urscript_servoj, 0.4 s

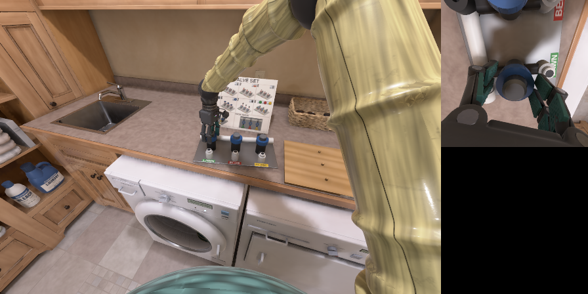R joints 136 -10 28 86 -15 -51 148, 768 117 88, -1 0 -100, -93 37 1, 66. Torso joints 660. Base. Camera 134 8 558, 76 7 -65, 10 -100 0
servoj([2.3746, -0.1752, 0.4832, 1.5056, -0.2629, -0.8988, 2.5891])
rq_move(104)
set_torso([0.660])
set_base([0.000, 0.000, 0.0000])

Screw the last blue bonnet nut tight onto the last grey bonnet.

servoj([2.2972, -0.0540, 0.6388, 1.5065, -0.5241, -0.9579, 1.9528])
set_torso([0.661])
set_base([0.000, 0.000, 0.0002])
